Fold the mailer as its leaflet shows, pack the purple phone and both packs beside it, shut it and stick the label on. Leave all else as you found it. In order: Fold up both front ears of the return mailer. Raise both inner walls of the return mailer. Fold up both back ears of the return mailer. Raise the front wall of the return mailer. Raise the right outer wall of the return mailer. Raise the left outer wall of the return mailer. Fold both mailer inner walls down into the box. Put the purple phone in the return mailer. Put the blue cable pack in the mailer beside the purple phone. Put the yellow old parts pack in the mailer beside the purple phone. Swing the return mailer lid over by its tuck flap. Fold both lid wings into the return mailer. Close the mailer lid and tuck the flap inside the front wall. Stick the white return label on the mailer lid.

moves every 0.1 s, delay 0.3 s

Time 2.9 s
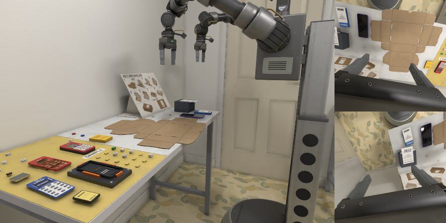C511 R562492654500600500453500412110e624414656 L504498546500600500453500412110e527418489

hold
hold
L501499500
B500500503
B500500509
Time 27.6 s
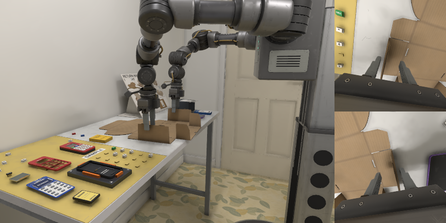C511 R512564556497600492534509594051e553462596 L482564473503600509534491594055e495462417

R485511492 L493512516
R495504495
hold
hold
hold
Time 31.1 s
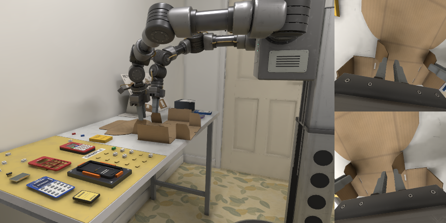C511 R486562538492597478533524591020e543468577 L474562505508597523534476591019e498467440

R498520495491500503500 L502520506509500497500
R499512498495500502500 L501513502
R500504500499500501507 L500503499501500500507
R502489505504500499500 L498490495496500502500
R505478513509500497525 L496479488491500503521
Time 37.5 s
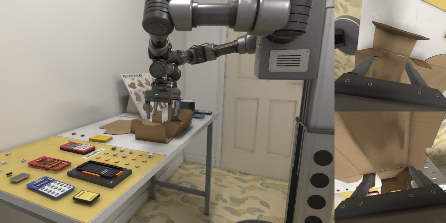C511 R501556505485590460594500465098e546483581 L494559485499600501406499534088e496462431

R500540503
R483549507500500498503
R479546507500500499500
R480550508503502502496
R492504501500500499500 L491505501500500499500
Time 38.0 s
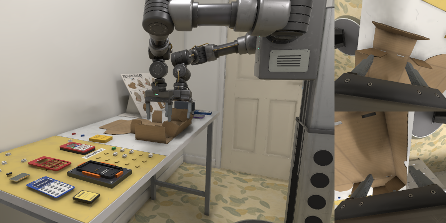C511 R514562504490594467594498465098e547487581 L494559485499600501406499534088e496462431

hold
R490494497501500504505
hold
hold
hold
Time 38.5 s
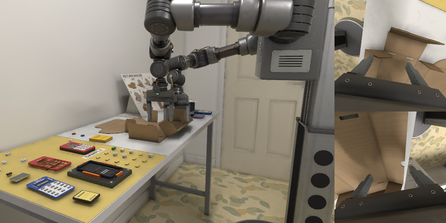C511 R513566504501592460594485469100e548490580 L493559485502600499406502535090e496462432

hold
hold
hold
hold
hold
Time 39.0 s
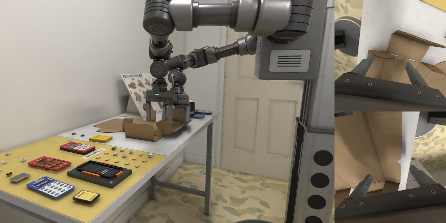C511 R513565504496593462594491468105e548490580 L494559485499600500406499535089e496462431

L500501500500500500500
R499502500501501500495 L499499501
R499503500 L500495504
R500505500501502501500 L499493510500502500500
R500505500501502501500 L495496517500505500500
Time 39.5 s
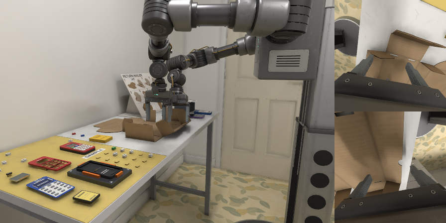C511 R512566504496593462594491468105e548490580 L493559485499600500406499535089e496462431

R500506501501503501500 L487504522500506499500
R499507501501503501500 L477515524500505499500
R499509501501503501500 L471524521
R499509500502503501500e500501498 L472530516
R499508500502503501500 L478532510
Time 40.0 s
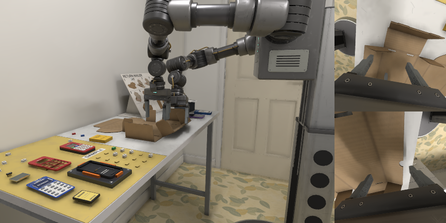C511 R512567504495593464594492465100e548491579 L492557490499600500408499538089e497461437

R499507500501503502500 L489533505
R500506500501503501500 L496531501
R500506501501502501500 L500525500500501501500
R501504500 L501517499
R504503499 L504509498500499500500
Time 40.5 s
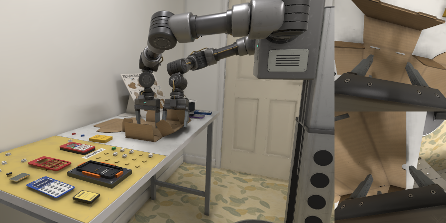C511 R511572504491594466592495460100e548493578 L480571498501600500409501541089e500472448

R500499500 L500501500500500500500
hold
hold
hold
hold
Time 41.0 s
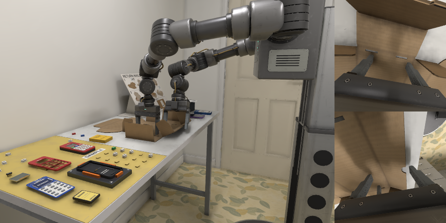C511 R512573504490594467591496458100e548494578 L480577498500600500409500542089e501476449

R501501499 L500502499
L501504499
R503502499 L503504499500499500500
R505501499500499500500 L506505497
R510501498500498500500 L511505495500498500500
R513501497500497500500 L516505493500497500500
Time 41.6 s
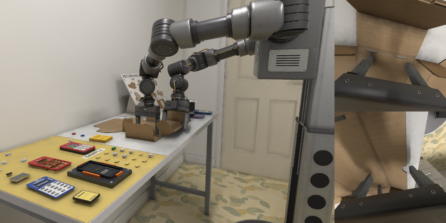C511 R512573504489594467591496458100e548494578 L480577498500600500409500542089e501477450

R517501496500497500500 L520505492500496500500
R518502496500497500500 L522505491500496500500
R517502496500497500500 L520505491500497500500
R515502497500497499500 L519505492500497500500
R511501497 L515505493
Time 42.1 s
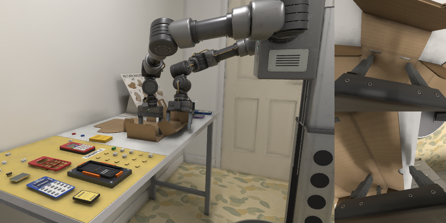C511 R517574503490594467592496461100e549495579 L484577496500600500408500538088e500476446

R507500498500498500500 L510506495
L506506497
hold
hold
hold
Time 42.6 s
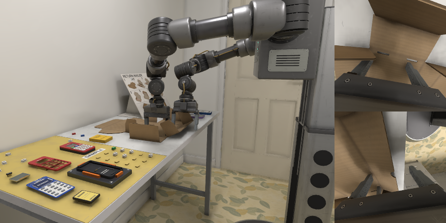C511 R523574502492594467594496465100e550496580 L491577494500600500406500535088e499477441

hold
hold
hold
R499500499
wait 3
R497500501 L502501498
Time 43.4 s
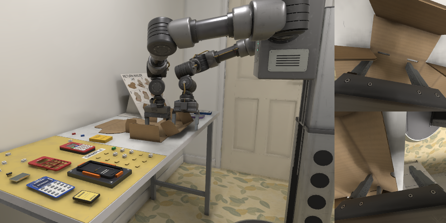C511 R523574501492594467594496466100e550496580 L492577493500600500406500535088e498477441

R495501502500501500500 L501496499
R493500502 L492495503500501500500
R494500502 L483496507500503500500
R493500503500501500500 L481499508
R491501504 L484501507
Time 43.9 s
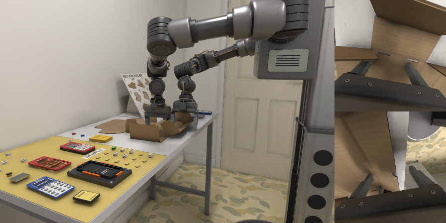C511 R522574502492594467594496466100e550496580 L492577493500600500406500535089e498477441

R490501504500501500500 L491504504
R490501503500501500500 L497506501
R492501502 L500506500
R493500502500501500500 L500506500
R493500502 L500508500
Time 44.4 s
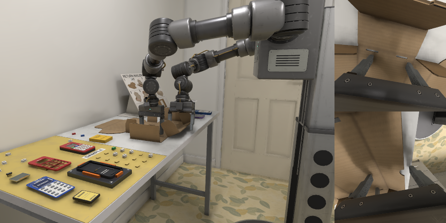C511 R518575503491594467593496464100e550496580 L485577496501600500407501537089e500477445

R493500503 L500509500
R493498502
R493496503
R491492503
R489490504
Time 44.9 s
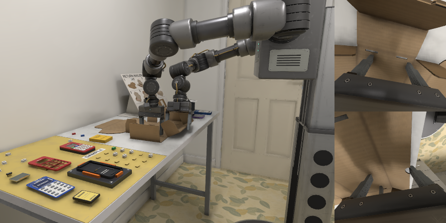C511 R515574504491594467593496463100e549495579 L485577496500600500407500537089e500477446

R486489505500501500500
R484490506
R482491507e496486500
R480493508e496488499
R479495509
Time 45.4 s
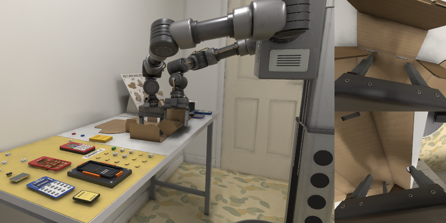C511 R511570506492594467593495463101e548492579 L485577496500600500407500537089e500478446

R479497509
R481499508
R484502506
R490509504500500500500
R494516503500500499500
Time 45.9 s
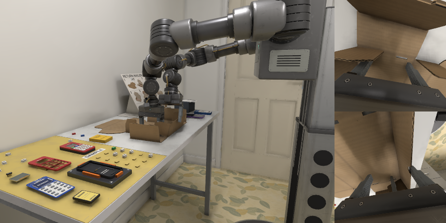C511 R504566508492594466593495463101e546488578 L485577496500600500407500537089e500478446

R497522502
R497523501
R498521501500501500500
R498518502
R499515503
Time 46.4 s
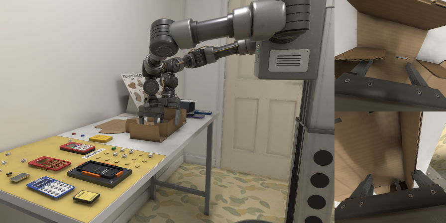C511 R501571510493594466593494463100e546489576 L485577496500600500407500537089e500478446

R497510502 L500507500
R498510502 L500496500e499492499
L500481500
L499458501
L497445501
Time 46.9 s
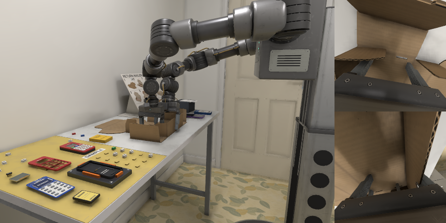C511 R501576510491594466592495462099e546493575 L485577496500600500407500537089e500478446

L491451501
L482467502
L464484505
R499508501 L449494507
L446502507500500500500
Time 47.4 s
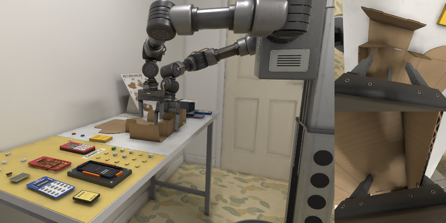C511 R501576510490594467592496462100e547493575 L484557496500600500407500537089e498464442

L455509506
L472525504500500501500
L487539502
L497545500
L499540499
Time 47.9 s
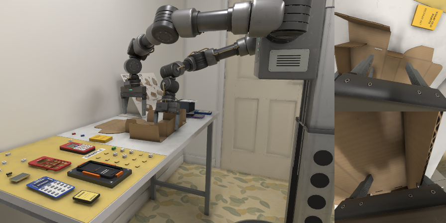C511 R501576510490594467592496462100e547493576 L463556499500600500407500537089e502465455

L499525500
hold
hold
hold
hold
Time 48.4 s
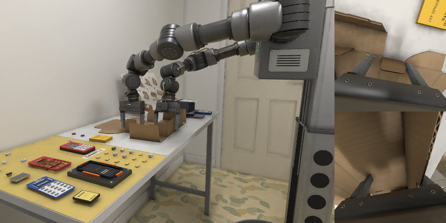C511 R501576510490594467592496462100e547493576 L462572499500600500407500537089e506479461

L498502500
L498503500
hold
hold
L498502501
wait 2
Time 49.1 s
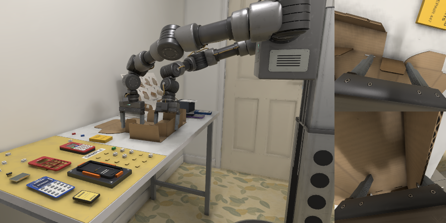C511 R501576510490594467592496462100e547493575 L462572499499600500407499537089e507479462

L500502500
L501501499
L503498498
L504494497
L506491497500501500500
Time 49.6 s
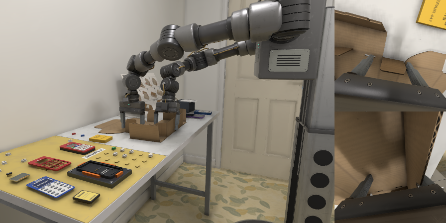C511 R501576510490594467592496462100e547493575 L462572499499600500407499537089e507480462

L507489497e492483483
L510488496e492482483
L512489495
L514491494
L515493493
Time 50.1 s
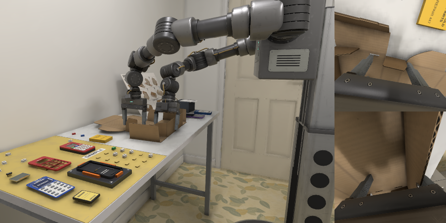C511 R501576510490594467592496462100e547493576 L464568498498600501407498538090e503474455

L512497495
hold
hold
hold
L506504496499500496500
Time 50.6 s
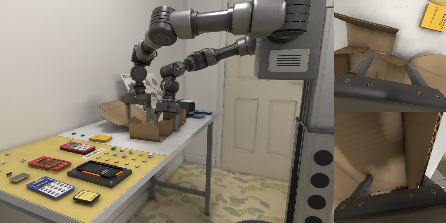C511 R501576510490594467592496462100e547493576 L469563496497600501408497538090e500468447

L510503494498500495500
L514501493498500494500
L516501493497500493500
L518502492
L519505492497500494500
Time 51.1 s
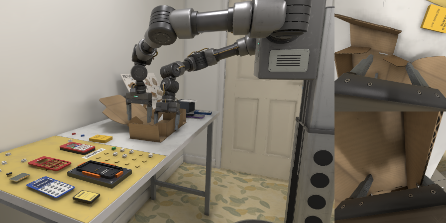C511 R501576510490594467592496462100e547493576 L471562495499600501407498538090e499467446

L519507491
L518510492
L516512492499501496500
L514513493499500497497
L511515494500500499500
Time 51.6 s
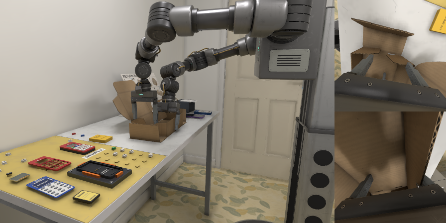C511 R501576510490594467592496462100e547493575 L478560492502600499407502537090e498465443

L508516495500500501491
L505515496500500500500
L502513498
L501513498
L501513498499500498500
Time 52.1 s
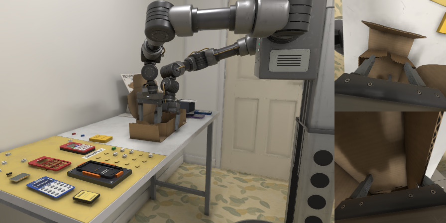C511 R501576510490594467592496462100e547493575 L484562490498600501407498538080e497466436

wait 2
R499499501
R499487501
R500466500
R501450502500497499500e496466510
R505451512504485504503 L500513498
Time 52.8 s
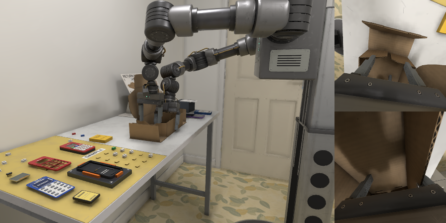C511 R501576510490594467592496462100e547493575 L484562490498600501407498538079e497467436

R510463524508470509504
R514481536512457512500
R515494543514449513507
R516502546515445512500
R516503547515443511500e509474520
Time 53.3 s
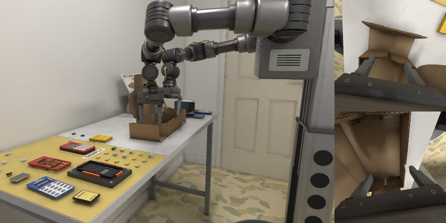C511 R503557514492595470598502480100e546479581 L484562490499600501407498537079e497466436

R516502547515442509500
R515502544515445507503
R513502538513454504500
R510503529510464502500
R504502516506480501500
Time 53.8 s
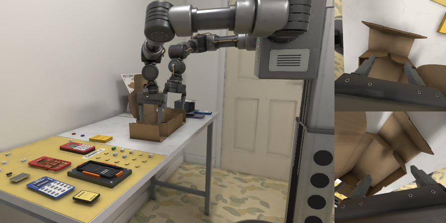C511 R512555536492599487573515567107e550466591 L484562490498600501407498538079e497466436

hold
R498501501
R498501500500500499500
hold
hold
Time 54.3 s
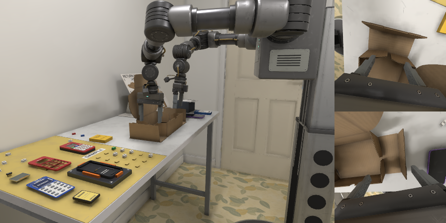C511 R517555548491600497529506595110e553461596 L484562490498600501407498538079e497466436

R497515501
R496529501499499499500
R496545499499498498500
R496550498499498498500
R498544497499498498500
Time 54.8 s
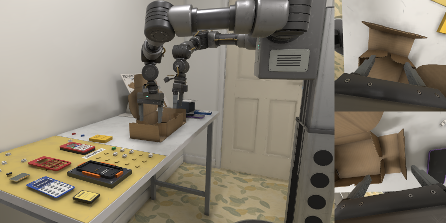C511 R517556548491600497529505595110e553462595 L484562490498600501407498538079e497466436

R498530498
R496515496
R495506494e495501492
R494501491500500500500
R494501491
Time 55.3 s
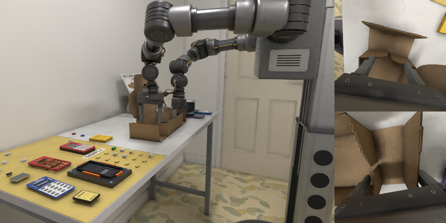C511 R516576547495600495527506596110e552476592 L484562490498600501407498538079e497466436

R496499494501500503500
R497497497502500508500
R498496498504500515500
R497495499504502520500
R494491499498508518500
